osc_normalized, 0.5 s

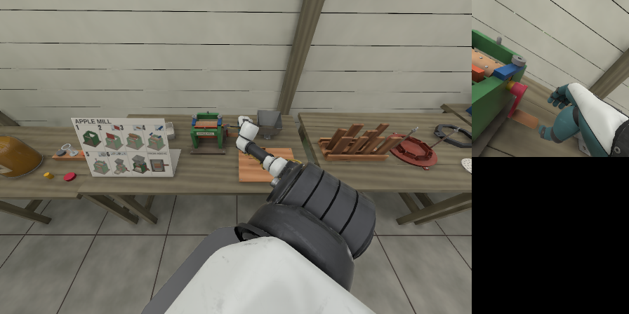R 479 -630 853, 33 -18 -93, 57 -75 35, 51, tips 15 16 124, 21 82 126, 4 82 125, -13 83 122, -28 79 110. Base. Head -50 51. Camera 45 -64 1495, 39 -48 -79, -77 -64 1

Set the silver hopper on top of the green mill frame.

[-0.225, -0.190, 0.077, -0.047, 0.031, -0.069, 0.58, 0.009, 0.120, -0.030, -0.006, -0.094, -0.015, 0.000, -0.057, -0.009, 0.000, -0.037, 0.000, 0.000, -0.009, 0.000, 0.000, 0.000, 0.000, 0.000, 0.000]
